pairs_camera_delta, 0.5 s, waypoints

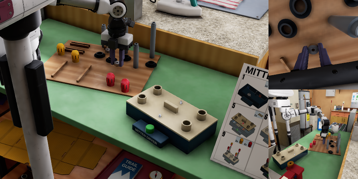R -66 -106 1444, -2 83 56, 92 24 -32, 25. Base. Camera 768, 2 -83 -56

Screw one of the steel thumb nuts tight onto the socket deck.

position x=+69 y=+50 z=-166 rotation rx=+0.7 ry=-16.0 rz=-10.9 grip=-24 | base forward=+0 left=+0 turn_left=+0.0
